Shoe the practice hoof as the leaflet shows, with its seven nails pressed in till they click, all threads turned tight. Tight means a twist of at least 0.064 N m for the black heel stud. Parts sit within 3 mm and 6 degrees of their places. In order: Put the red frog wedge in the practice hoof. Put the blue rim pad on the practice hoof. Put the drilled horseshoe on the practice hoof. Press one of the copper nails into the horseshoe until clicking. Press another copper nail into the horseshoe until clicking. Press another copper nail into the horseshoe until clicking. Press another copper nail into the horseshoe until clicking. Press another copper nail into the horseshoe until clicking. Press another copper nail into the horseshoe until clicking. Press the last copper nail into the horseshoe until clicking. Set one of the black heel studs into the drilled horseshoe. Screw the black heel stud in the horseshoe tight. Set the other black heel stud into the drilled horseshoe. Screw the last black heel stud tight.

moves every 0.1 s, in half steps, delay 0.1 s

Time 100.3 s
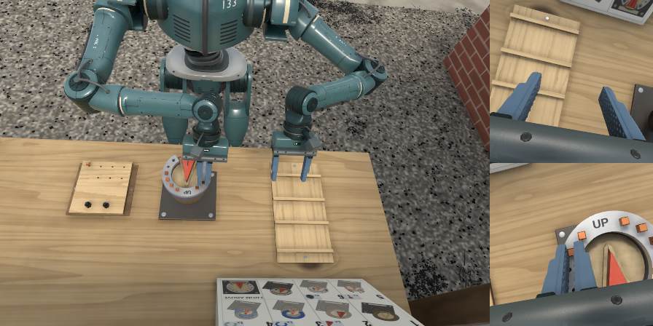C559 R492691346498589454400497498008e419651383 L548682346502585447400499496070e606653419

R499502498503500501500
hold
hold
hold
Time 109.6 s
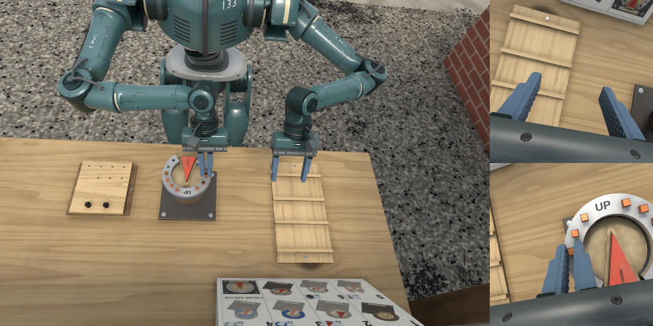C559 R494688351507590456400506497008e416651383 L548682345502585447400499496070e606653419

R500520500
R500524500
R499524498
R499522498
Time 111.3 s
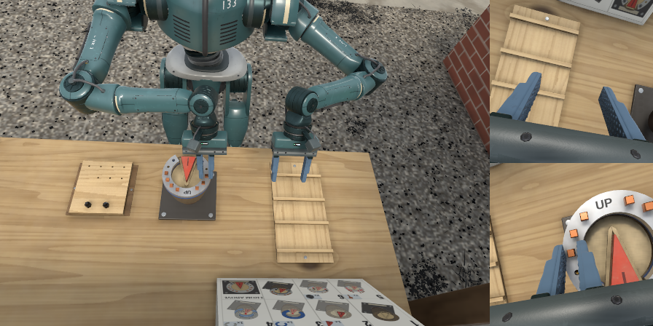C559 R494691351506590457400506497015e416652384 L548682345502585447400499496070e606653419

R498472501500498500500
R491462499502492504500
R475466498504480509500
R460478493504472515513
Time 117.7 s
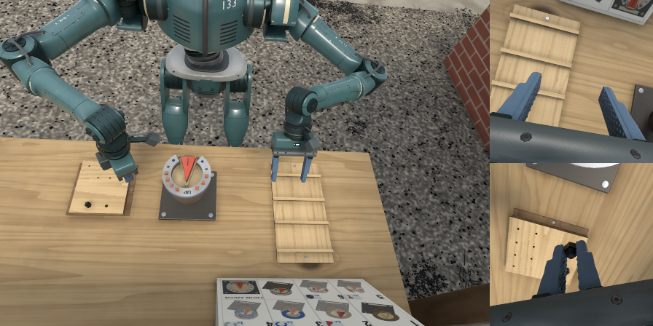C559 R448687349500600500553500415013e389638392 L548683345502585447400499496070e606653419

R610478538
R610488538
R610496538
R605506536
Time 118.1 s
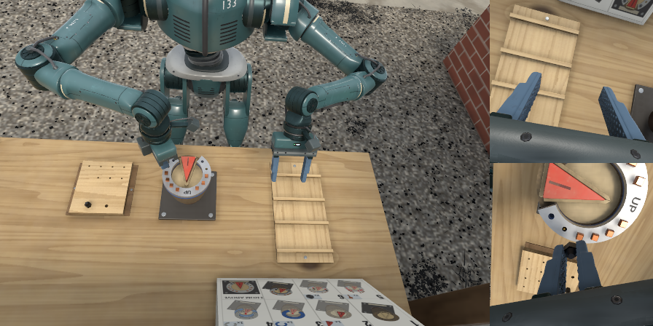C559 R471683357500600500553500415013e404637385 L548683345502585447400500496070e606653419

R597516532
R571526524
R543528514
R518518507
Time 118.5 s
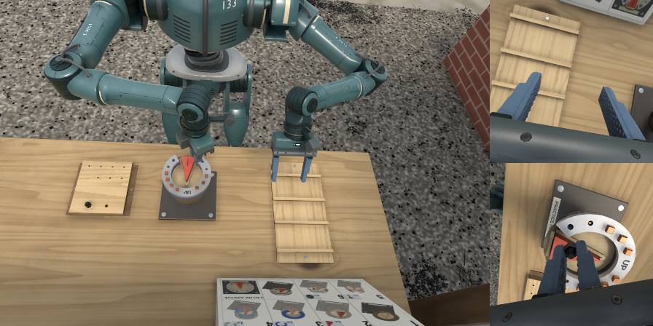C559 R489686363500600500553500415013e416639382 L549683345502585447400499496070e606653419

R505508502
hold
hold
R500504500500502500500
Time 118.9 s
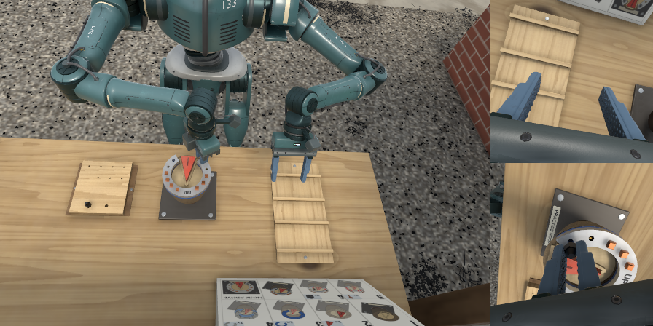C559 R490688363500600500553500415013e417640382 L548682345502585447400499496070e606653419

R498510501
R498512501
R500512500
R500510500
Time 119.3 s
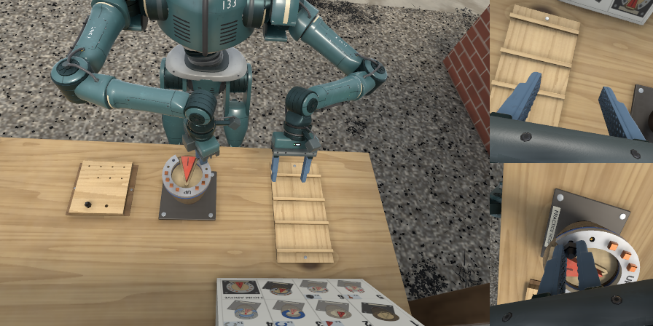C559 R490690364500600500552500415013e417641382 L548683345502585447400499496070e606653419

R501508502
R500506500
R500504500
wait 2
R500504500500544500500
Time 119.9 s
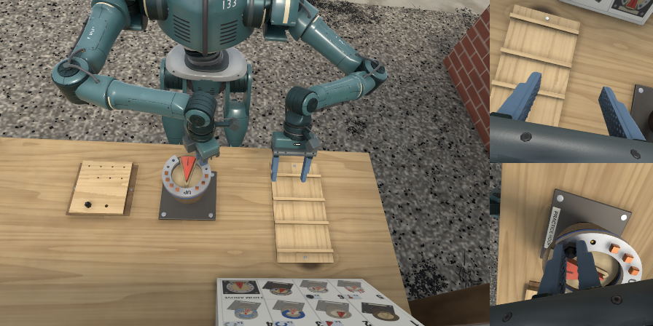C559 R490691364500600500552500415013e417641382 L548682345502585447400499496070e606653419

R500504500500588500500
R500504500500608500500
R500504500497610499500
R499504498497612499500
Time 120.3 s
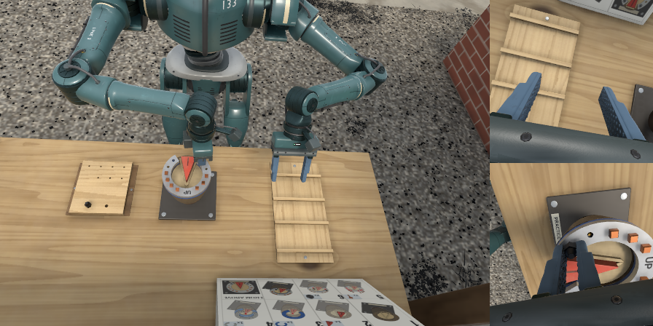C559 R490691364500600500497500400013e417642382 L548682345502585447400499496070e606653419

R499504498499612498500
R499504498500612500500
R499504498500612500500
R498504496500612500500
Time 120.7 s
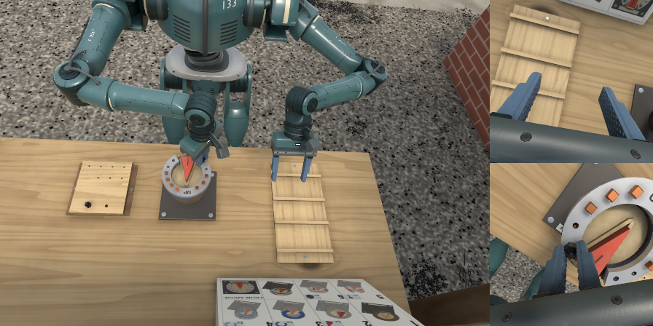C559 R490691364500600500427500432013e417644382 L549682345502585447400499496070e606653419

R498504496498612501500
R498504496498614501500
R498504496498614501500
R498504496498612501500
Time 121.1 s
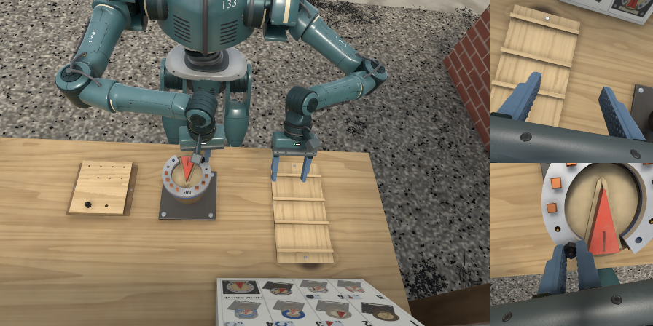C559 R490691364500600501400500505013e418645382 L549682345502585447400499496070e606653419

R496504495498612501500
R496504495498612501500
R496504495498612501500
R495504498498612501500
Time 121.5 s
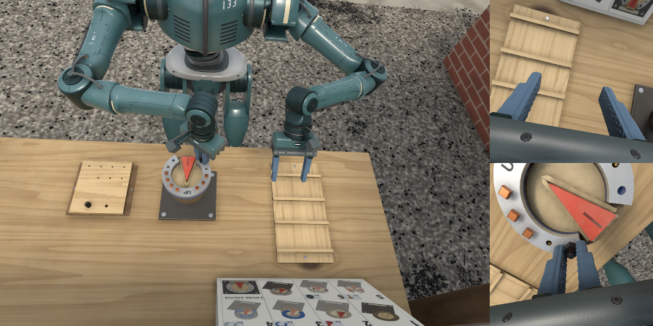C559 R490691364500600501432500574013e418647382 L549682345502585447400499496070e606653419

R495504498498606501510
R495504498500570500500
hold
hold
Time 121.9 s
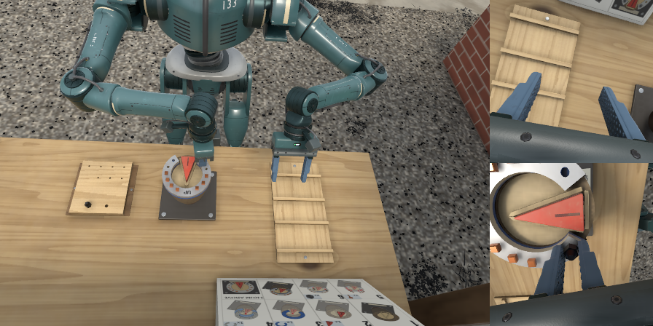C559 R490691364500600501486499599023e418649383 L548683345502585447400499496070e606653419

R500498500498492501500
R500498500498456501500
R500500500500416500500
R500500500501392502500
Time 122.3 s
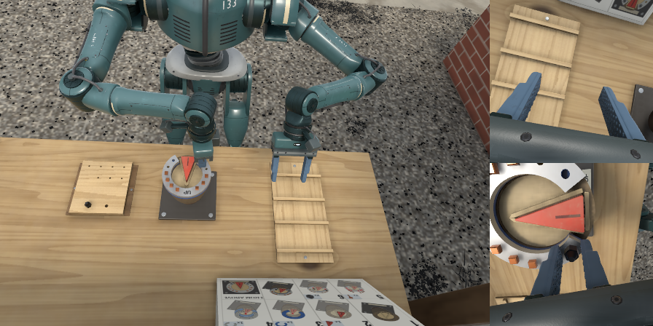C559 R490691364500600500467500594023e418648383 L548682345502585447400499496070e606653419

R500500500501388502500
R500500500500388500500
R499500498500388500500
R500500500500386500500
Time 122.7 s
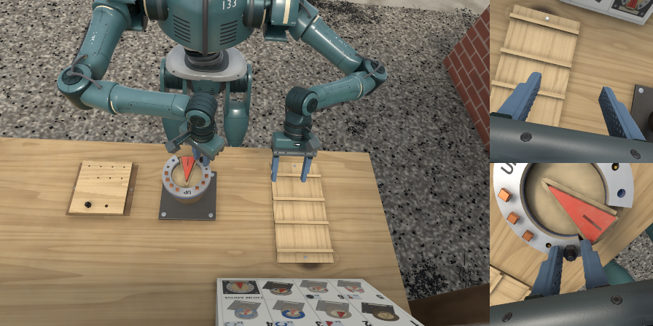C559 R490691364500600500409500542023e417646382 L549683345502585447400499496070e606653419

R500500500501386502500
R500500500501388502500
R500500500500388500500
R500500500502388499500
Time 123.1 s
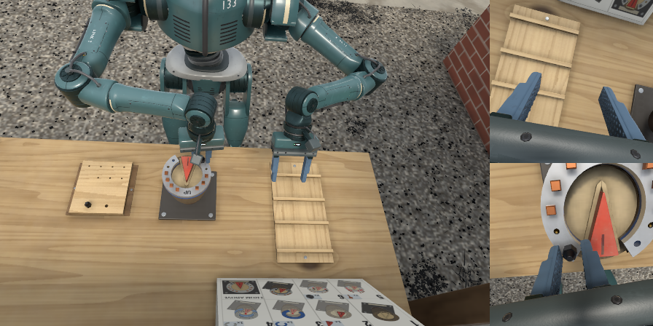C559 R490691364500600500407500464023e417644382 L549683345502585447400499496070e606653419

R500500500500388500500
R502500499500386500500
R500500500501386502500
R500500500501388502500
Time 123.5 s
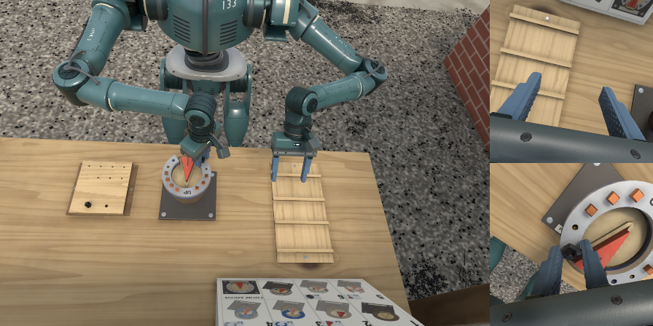C559 R490691364500600500462500407023e417642382 L549683345502585447400499496070e606653419

R500500500500388500500
R500498500500388500500
R500500500500388500500
R500500500501386502500
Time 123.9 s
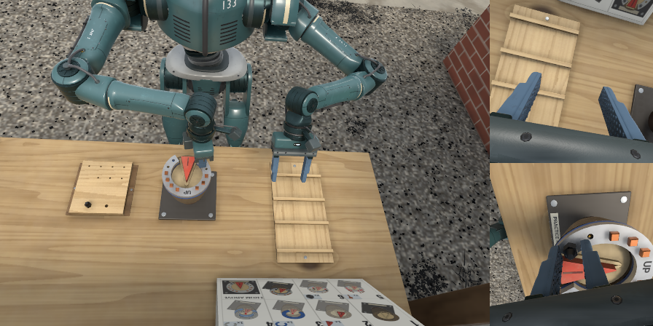C559 R490691364500600500540500408023e416641382 L548683345502585447400499496070e606653419

R500500500501386502500
R500500500500388500500
R500500500500388500500
R500500500501388502500
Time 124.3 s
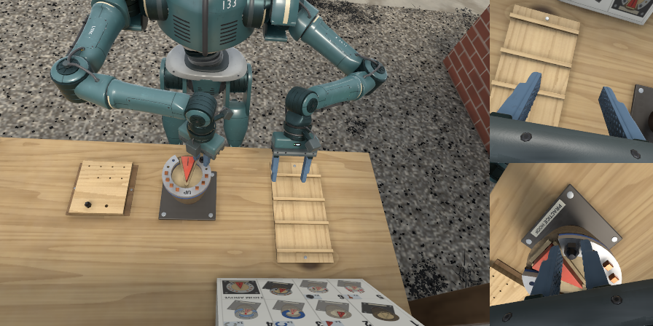C559 R490691364500600500594500466023e416640382 L549683345502585447400499496070e606653419

R500500500501388502500
R500500500501386502500
R500500500500394500500
R500500500500432500500
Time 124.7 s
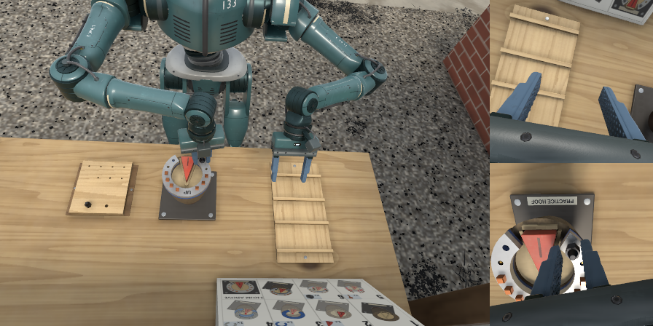C559 R490691364500600500590500544023e416639382 L548683345502585447400499496070e606653419

R500500500
R500500500500496500500
R500500500500500500476
hold
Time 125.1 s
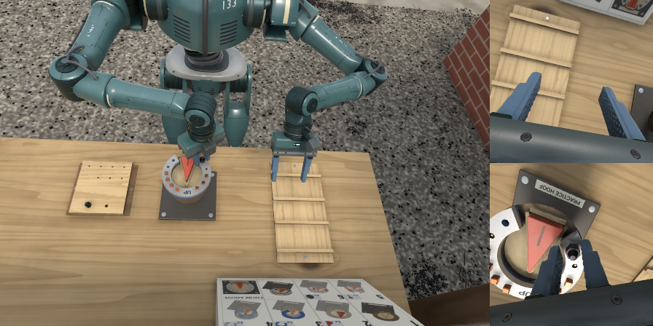C559 R490691364500600500579500561023e416638382 L549683345502585447400499496070e606653419

hold
hold
hold
hold
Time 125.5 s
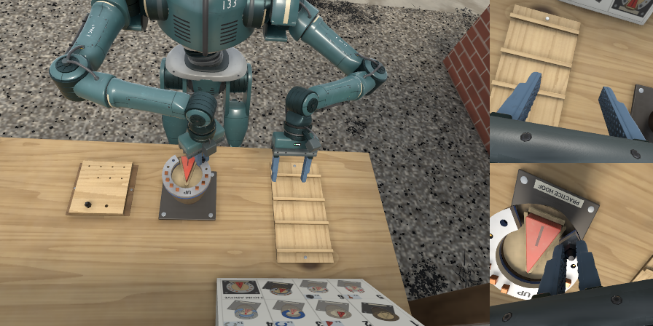C559 R490691364500600500579500561013e416639382 L549683345502585447400499496070e606653419

R497500499500546500500
R497500499500590500500
R497500499500612500500
R497500499500614500500
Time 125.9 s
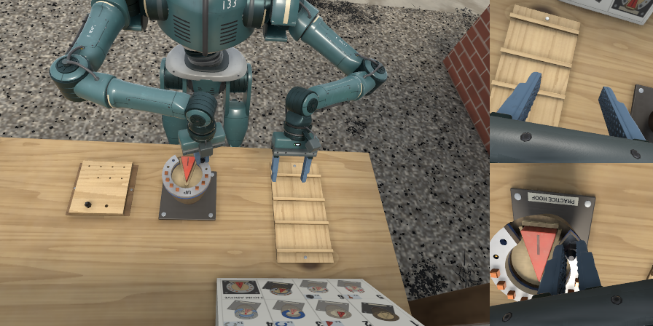C559 R490691364500600500599500516013e417639382 L549683345502585447400499496070e606653419

R497500499500614500500
R497500497499614498500
R497500497499614498500
R497500497499614498500
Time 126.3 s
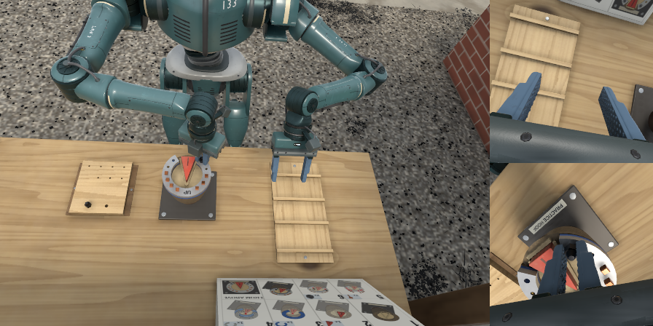C559 R490691364500600500580500441013e417640382 L549683345502585447400499496070e606653419

R497500499500614500500
R497500499500616500500
R497500499498616501500
R497500499498614501500
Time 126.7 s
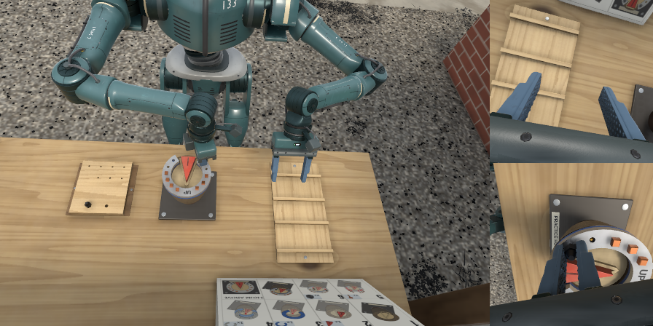C559 R490691364500600500512500401013e417641382 L549683345502585447400499496070e606653419

R497500499500614500500
R497500499498614501500e503514501
R497500499498614501500
R497500499497614499500
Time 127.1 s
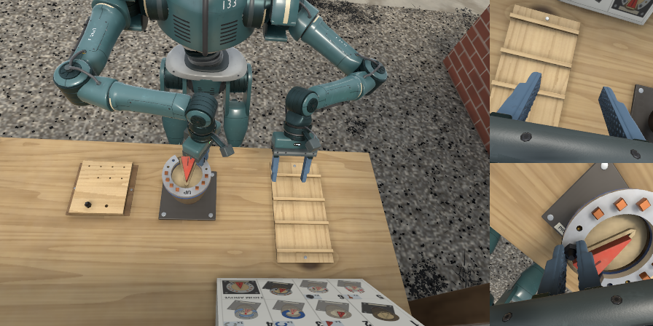C559 R490691364500600500437500422013e417643382 L549682345502585447400499496070e606653419

R497500499498614501500
R497500499500614500500
R497500499500612500500
R497500499498612501500
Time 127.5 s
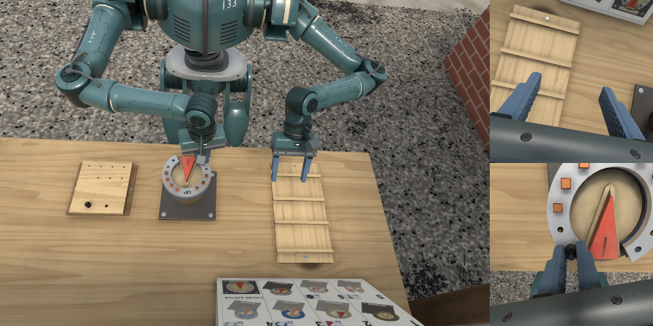C559 R490691364500600500400500492013e417645382 L549683345502585447400499496070e606653419

R497500499498614501500
R497500499500614500500
R497500499500612500500
R497500499498612501500
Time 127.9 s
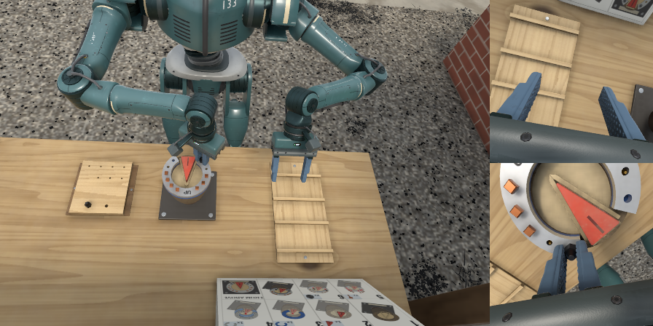C559 R490691364500600501425500566013e418647382 L549683345502585447400499496070e606653419

R497500499498612501500
R497500499500606500510
R497500499500568500500
R497500499498528501500
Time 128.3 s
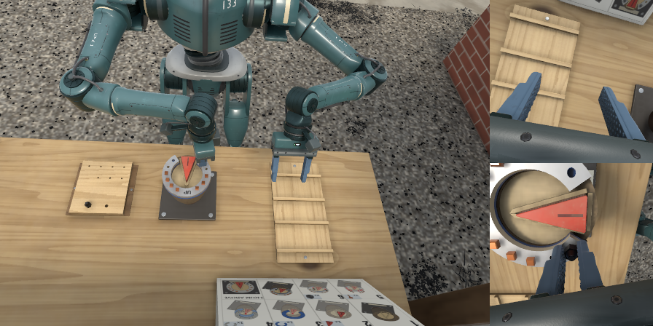C559 R490691364500600501484499599024e418649383 L548683345502585447400499496070e606653419

R500498500
R502498499500492500500
R502500499500454500500
R500500500500414500500
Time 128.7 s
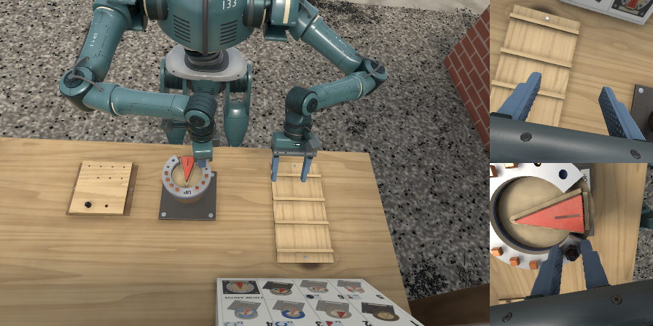C559 R490691364500600500474500597023e418649383 L548683345502585447400499496070e606653419

R500500500500392500500
R500500500500388500500
R500500500501388502500
R500500500501386502500
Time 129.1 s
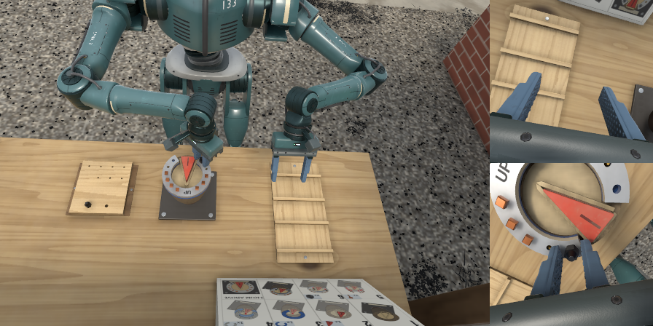C559 R490691364500600500414500550023e417646382 L548683345502585447400499496070e606653419

R500500500500386500500
R500500500502388499500
R500500500500388500500
R500500500501388502500
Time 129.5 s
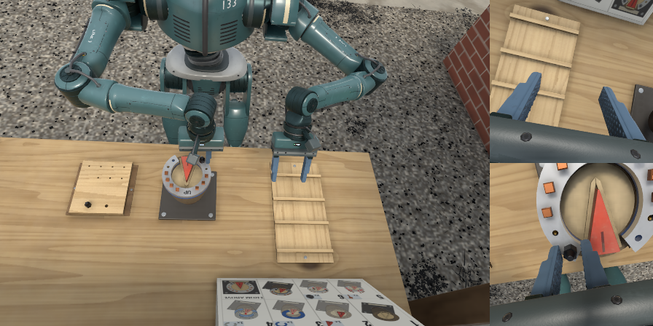C559 R490691364500600500404500472023e417644382 L548683345502585447400499496070e606653419

R500500500501388502500
R500498500500388500500
R500500500500386500500
R500500500500386500500
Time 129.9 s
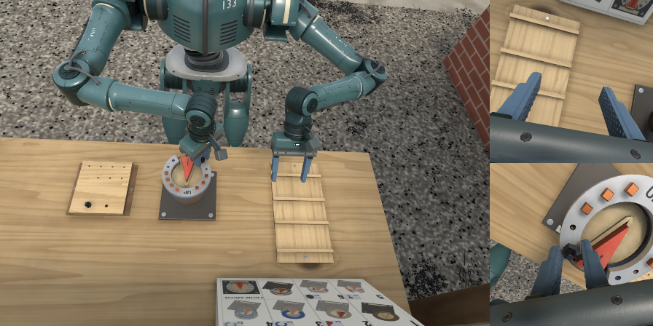C559 R490691364500600500453500412023e417642382 L548683345502585447400499496070e606653419

R500500500501388502500
R500500500501388502500
R500500500500388500500
R500500500502386499500
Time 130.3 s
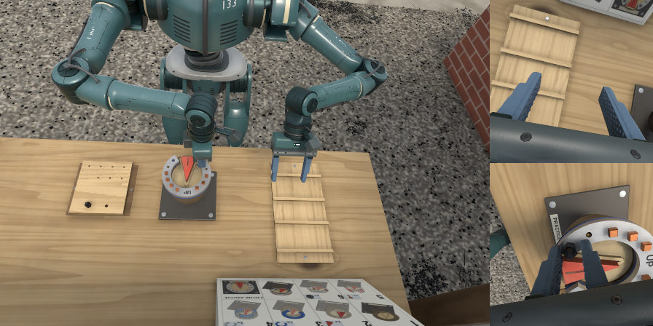C559 R490691364500600499531500405023e417641382 L549683345502585447400499496070e606653419

R500500500503386501500
R500500500501388502500
R500500500500388500500
R500500500500388500500
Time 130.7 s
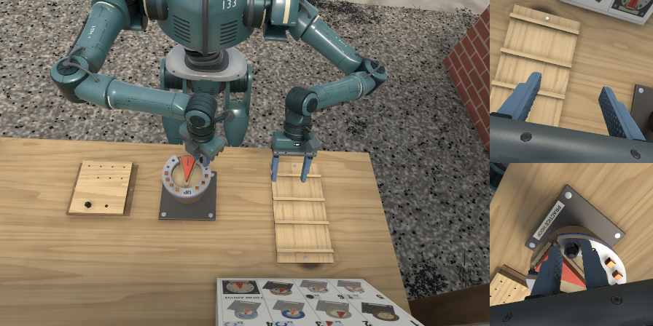C559 R490691364500600500590500457023e416640382 L549683345502585447400499496070e606653419

R500500500500388500500
R500500500500386500500
R500500500501386502500
R500500500501394502500
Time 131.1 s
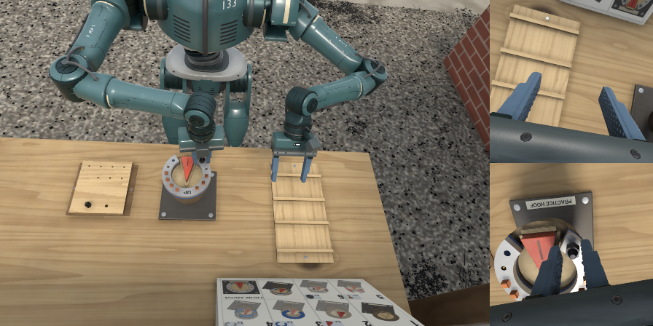C559 R490691364500600500593500536023e416639382 L548683345502585447400499496070e606653419

R500500500500432500500
R500500500
R500500500500496500500
R500500500500500500476
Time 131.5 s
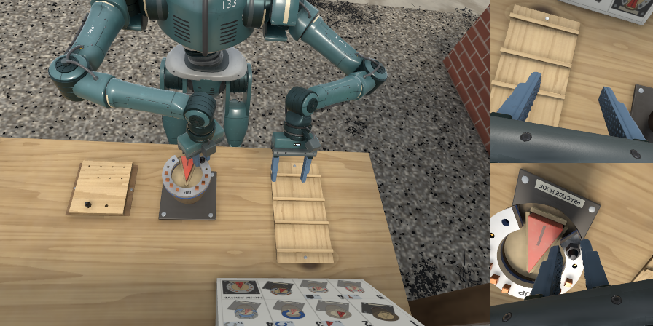C559 R490691364500600500578500562023e416638382 L548683345502585447400499496070e606653419

hold
hold
hold
hold
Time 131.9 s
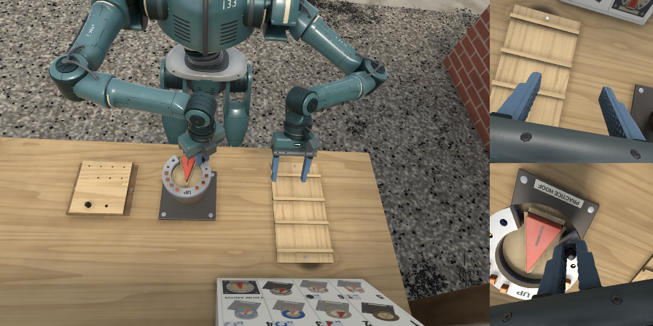C559 R490691364501600500578499562013e416639382 L549683345502585447400499496070e606653419

hold
R497500499500546500500
R497500499500590500500
R497500499500612500500
R497500499500614500500
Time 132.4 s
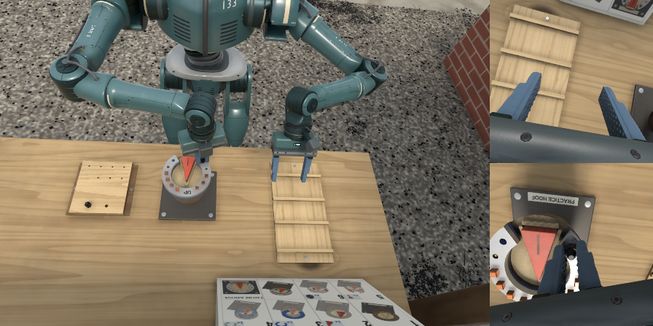C559 R490691364500600500598500517013e416639382 L549683345502585447400499496070e606653419

R497500499500616500500
R497500499500616500500
R497500499500614500500
R497500499500614500500
